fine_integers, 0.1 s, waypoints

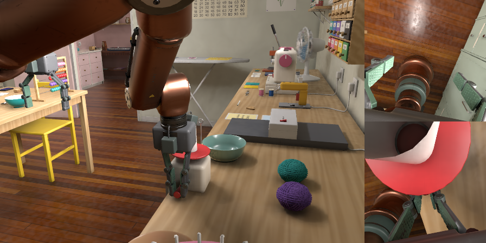R 373 -513 32, 9 0 -100, 0 -100 0, 18. L 511 -7 183, 0 0 -100, 0 -100 0, 138. Camera -303 -749 440, 91 30 -30, 30 -95 -3
37275,-51310,3186,31378,-67,1343,1802,51069,-691,18256,-31401,7,16,13800

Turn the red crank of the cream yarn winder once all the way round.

37305,-48159,5186,31425,-198,1286,1271,51046,-666,18272,-31407,3,6,13800
